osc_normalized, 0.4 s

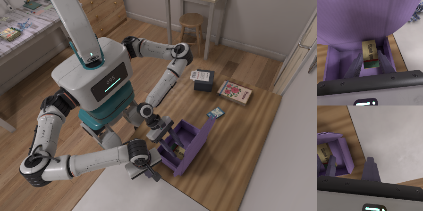R 496 -186 904, 0 0 -100, -35 -94 0, 0. L 520 -12 864, 65 -1 -76, -1 -100 0, 50. Base. Camera 739 -297 1728, -43 41 -81, 78 62 -10

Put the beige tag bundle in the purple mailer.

[0.000, 0.000, 0.000, 0.000, 0.000, 0.000, 1.00, -0.002, 0.002, -0.315, 0.000, 0.000, 0.000, 0.25, 0.000, 0.000, 0.000]
